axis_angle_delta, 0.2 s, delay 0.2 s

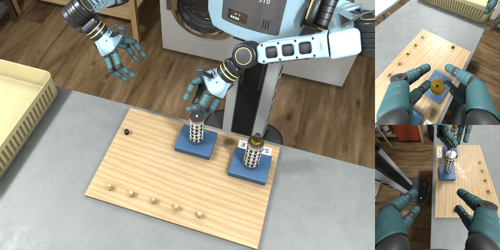R 422 -259 249, -10 65 -75, 99 15 0, 71, tips 19 -44 131, 19 44 131, -19 44 131, -19 -44 131. L 457 -39 222, 42 -51 -76, -77 -63 0, 25, tips 19 21 131, 19 -21 131, -19 -20 130, -19 20 130. Camera 1116 266 1111, -53 -26 -81, -44 90 0

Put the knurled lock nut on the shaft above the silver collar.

right position: 0.0 0.0 0.0; gripper: 7.2; thumb: 0.0 0.0 0.0; index: 0.0 0.0 0.0; middle: 0.0 0.0 0.0; ring: 0.0 0.0 0.0
left position: 0.1 -0.1 -2.2; gripper: 2.6; thumb: 0.0 0.0 0.0; index: 0.0 -0.1 0.0; middle: 0.0 0.3 -0.1; ring: 0.0 -0.3 -0.1
